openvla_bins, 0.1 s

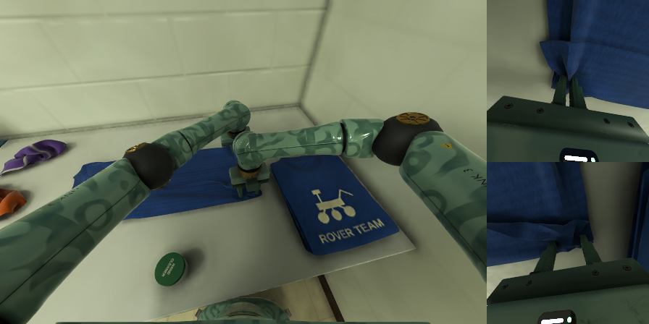R 17 103 554, 0 66 75, 98 -16 14, 45. L -34 -52 688, -5 46 89, -98 15 -14, 8. Base. Head 0 49. Camera 1302, 0 -66 -75

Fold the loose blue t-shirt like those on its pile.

127 128 128 128 128 128 95 128 128 128 128 128 128 12 128 128 128 128 128
